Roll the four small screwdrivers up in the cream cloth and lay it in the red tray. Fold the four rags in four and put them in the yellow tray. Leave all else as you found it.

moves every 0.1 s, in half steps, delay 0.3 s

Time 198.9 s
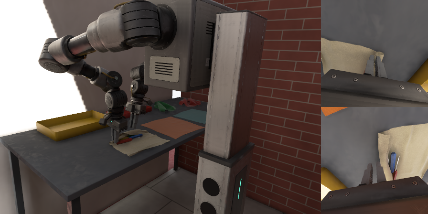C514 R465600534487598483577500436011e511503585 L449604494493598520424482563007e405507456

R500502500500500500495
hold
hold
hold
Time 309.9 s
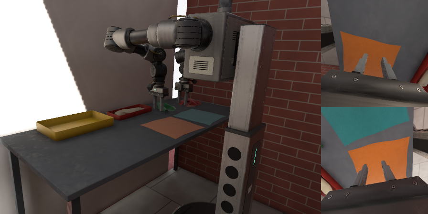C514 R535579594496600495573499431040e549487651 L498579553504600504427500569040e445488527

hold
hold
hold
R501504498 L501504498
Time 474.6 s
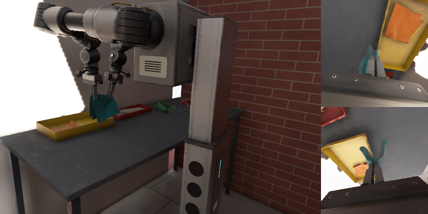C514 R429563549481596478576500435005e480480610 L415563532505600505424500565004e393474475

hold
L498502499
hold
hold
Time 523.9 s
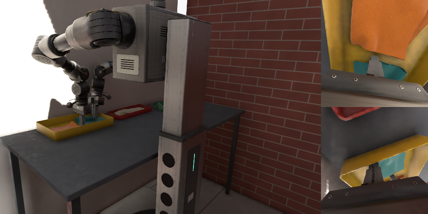C514 R400604579496593464575479437003e457509610 L393607548500600500423500564000e373504502

L512504492
L512506492
L512504492
L513504490
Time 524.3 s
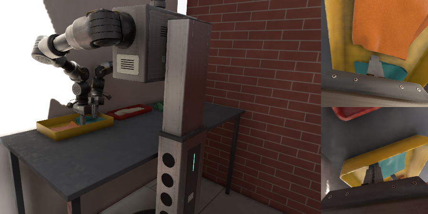C514 R400604579496593464575479437003e457509610 L394607548500600500423500564000e373504502

L513504490
L511504491
L512506492
L512504492
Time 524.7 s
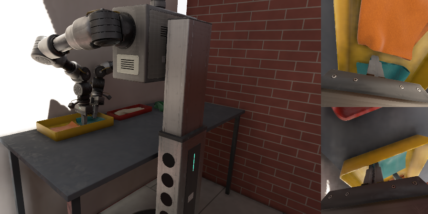C514 R400604579496593464575479437003e457509610 L396607546500600500423500564000e373504501

L513504490
L512506492
L512506492
L509504492
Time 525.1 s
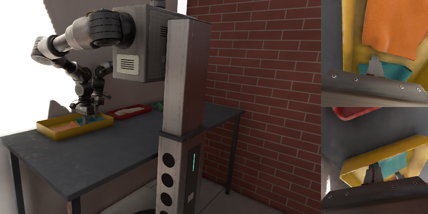C514 R400604579496593464575479437003e457509610 L399607545500600500423500564000e373505501

hold
L503506497
hold
hold
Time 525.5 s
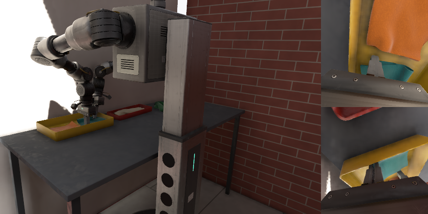C514 R400604579496593464575479437003e457509610 L401607544500600500423500564000e373505501

hold
R492502506505500504500
R485502511508500507510
R485502511508500507506
R489502506506500505513
R492500506505500507500
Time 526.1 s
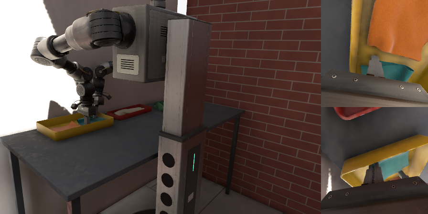C514 R399604580495594466575481437003e457508610 L401607543500600500423500564000e373505501

R492496506506500508500
R493480508509500508500
R493462508510498506497
R499450507509498505500
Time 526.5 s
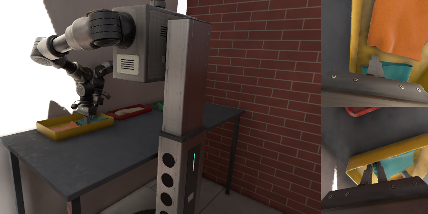C514 R397604582490595470576487436016e457508611 L401607543500600500423500564000e373505501

R506448502509500502492
R513448498508500499505
R518450494508500497509e502454513
R521450491508500497500
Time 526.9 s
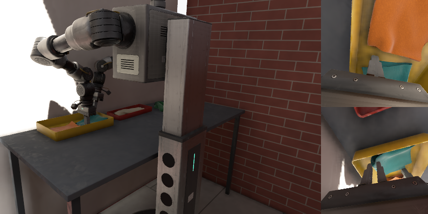C514 R396596583486596476577495436007e458503615 L401607543500600500423500564000e373505501

R523452491507500495500
R526456491507500495500
R526454491507500495500
R525454490508500497500
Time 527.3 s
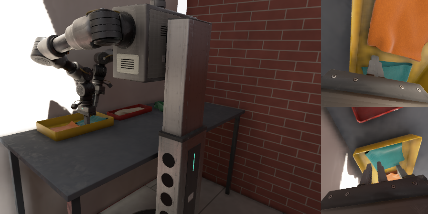C514 R400585582488598482577498436016e459494618 L401607543500600500423500564000e373505501

R525454490507500495500
R526454488508498494500
R525458490508498494500
R518466492
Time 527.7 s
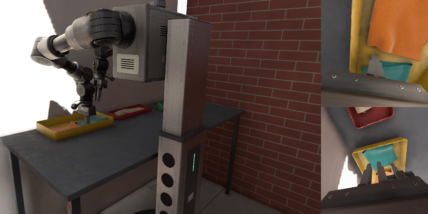C514 R406574580491599488576499436016e460486620 L401607543500600500423500564000e373505501

R512482495504500498500
R506494500
hold
R500502500
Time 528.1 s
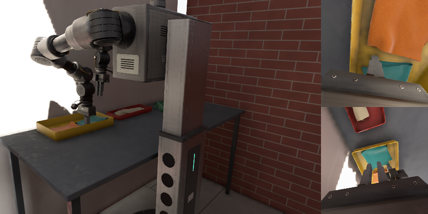C514 R410567578493599492577500436016e459481620 L401607543500600500423500564000e373505501

hold
hold
L500490500
L500472500
L494450498
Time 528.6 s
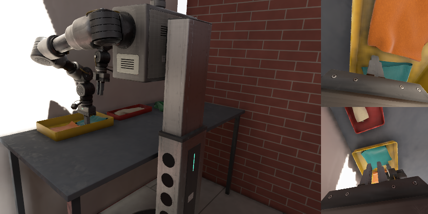C514 R410566578493599492577500436016e459480619 L401607543500600500423500564000e373505501

R500502500 L488436492501500498510
L482430487503500497507
L477432483504500495509
L476434482504500495500e473446461
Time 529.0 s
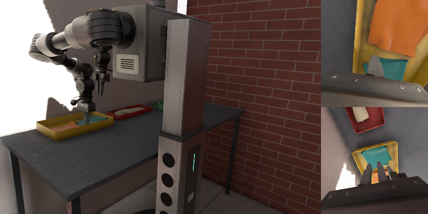C514 R410566578493599492577500436016e459480619 L400600543500600500423500564000e371502500

Re500492500 L473434479505500497508e474442457
L474434481505500497500
L474436481504500495503
L474436481504500495500
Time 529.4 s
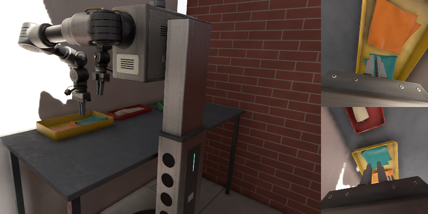C514 R410567578493599492577500436016e459480619 L396586540503600503423500564012e366491493

L474438481504500495500
L482452487
L489472491501502498500
L495490496
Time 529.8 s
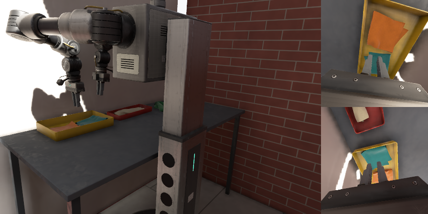C514 R410566578494599492577500436016e459479619 L390571535506600507423500564015e360479480

hold
hold
L500502500
hold
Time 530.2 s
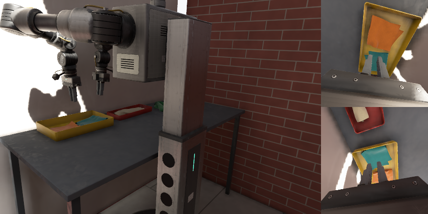C514 R410566578493599492577500436016e459479619 L388567534506599508424500564015e359476478

R506500502 L503504503500496500503
R513500506 L506508505500488500500
R524500512 L511516509498480499500
R532498517e523486522 L516522512497472500500
R539496523e529478528 L519526514497466500503
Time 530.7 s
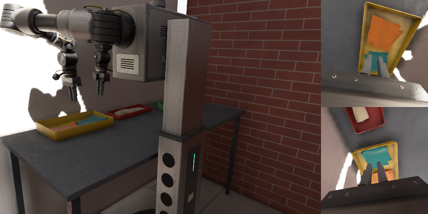C514 R411566578493600492577500436016e459479620 L388567534506599508422500563018e360476478

R543496524501500498500e531484529 L519526514497464500500
R544496522e530492526 L518526516497464500500
R541496522 L519526514496464502500
R541496522 L519526514496464502504e514514536
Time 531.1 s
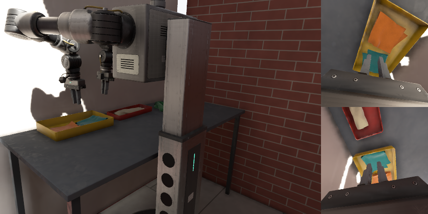C514 R417565582493599493577500436016e464477624 L392571537505600507411501546021e361480482

R543496524 L519526514497464500500
R544498522500500497503 L519526514497464500500
R544498522 L521528515497464500500
R541496522501500498500 L518526516497464500504
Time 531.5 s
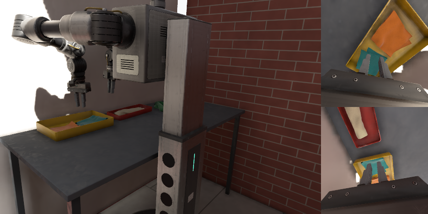C514 R427564587494600493577500436016e472475631 L396577540502600506402501519025e364485489

R543496524 L519528514497464500500
R544496522 L519526514497464500500
R546496524501500498500 L519530514497464500500
R547496525 L518532513497464500504
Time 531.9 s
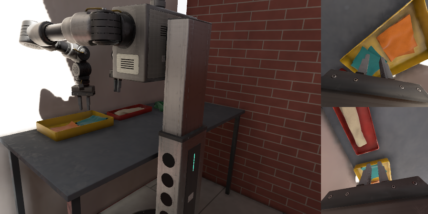C514 R434563591495600494577500436019e478475635 L399581543501600504400501496029e366489494

R552496526e547484522 L518536513497464500500
R557494528501500498504e550476519 L518540513497464500500
R566492531503500497500e557478523 L519548511497466500500e522532524
R576492531503502497507e565486522 L516558509497470500500
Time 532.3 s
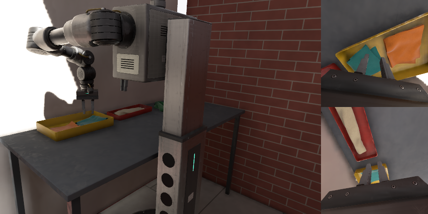C514 R444562596495600494577500436019e486474640 L403587545500600502404501471033e369495499

R582492531503500497500e571484522 L510566506500474500500
R573494529503500497500e565482516 L507562504500480500500
R550494519e545484509 L503544503502488501500
R526498509 L500524500
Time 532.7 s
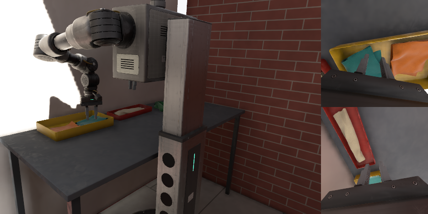C514 R458560602496600496576500435026e498470644 L406597548500600500413500450033e374501503

R509500502501500498500 L500510497500498500500
hold
hold
hold
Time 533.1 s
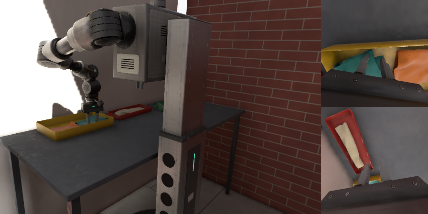C514 R467559605497600497577500436026e508468647 L407605548500600500417500444033e376508504

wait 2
L499506502
L500512503
L500514503
L502512501
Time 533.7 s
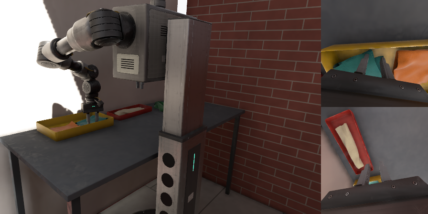C514 R467559605498600497577500436026e508468647 L407605548500600500418500443033e376509504

L500510500
hold
L498506499500500500496
R500502500
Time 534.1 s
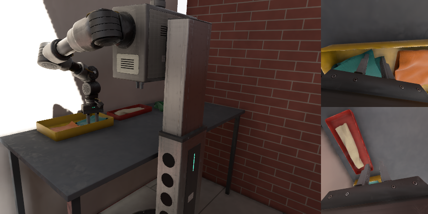C514 R467559605498600497577500436026e508468647 L407607548500600500418500443033e377510504

L497504497500500500490
L495504496
L495506496500500500497
L495506496
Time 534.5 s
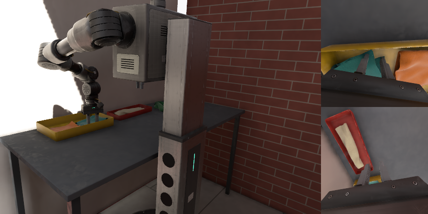C514 R467559605498600497577500436026e508468647 L407607548500600500418500443030e377510504

L497504495500500500494
L495504496
L495504496500500500495
hold
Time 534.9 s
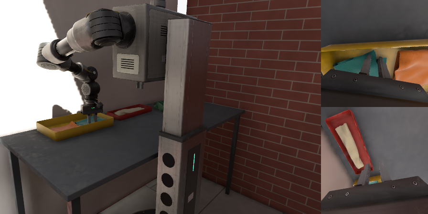C514 R467559605498600497577500436026e508468647 L407607548500600501417501444020e376510503

L497506497
hold
L500504497
hold
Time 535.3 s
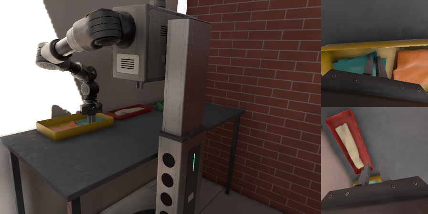C514 R467559605498600497577500436026e508468647 L406607548500600501417501444009e376510502

hold
L501492498497500500504
L501476498
L503456500497508500500
L506442500499516502504
L513434498500522500500
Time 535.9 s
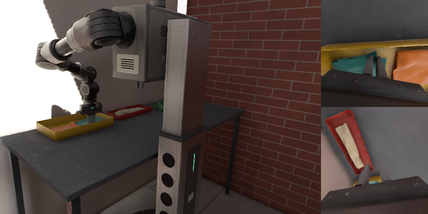C514 R467559605498600497577500436026e508468647 L406606547500600500417500444009e375510502

L517432499500526500505e492438512
L514436499498530499500e495432515
L514436499497532500504e501428520
L516436500500530500500e501428514
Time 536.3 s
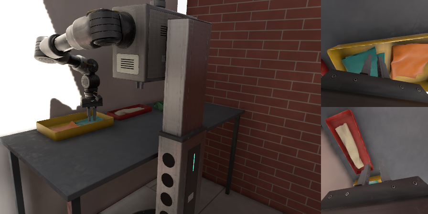C514 R467559605498600497577500436026e508468647 L407595547500600500413500451017e374502503

L517438499500528500500e504426514
L513454498498522499500
L507472498498514499500
L503490500500506500500
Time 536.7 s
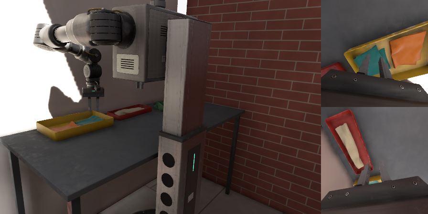C514 R467559605498600497577500436026e508468647 L410581547499600500404499471026e374488507

L500498500
hold
hold
hold
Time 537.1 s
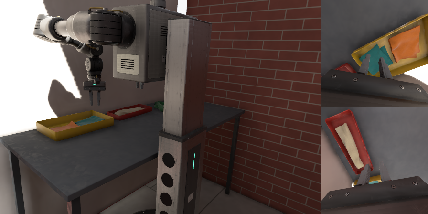C514 R467559605498600497577500436026e508468647 L412574547500600499402499482026e374481507

R493506499500504500500 L496500502500506500500
R483510498500506500503 L493498505500514500500
R473514498501512498500 L488496508500524500500
R466516497501514498500 L484496510500530500500
R461518496501516498500 L482494511500534500500
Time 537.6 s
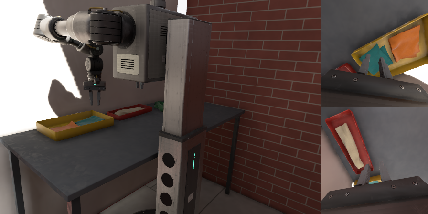C514 R466559605498600497575500434026e507468646 L411574547499600499401499485026e374480508

R460518497501516498500 L482492511500534500503
R460518497501516498500 L484492510501534498500
R461520496500516500500 L482494511501534498500
R461520496500518500500 L482494511500534500500e502482501
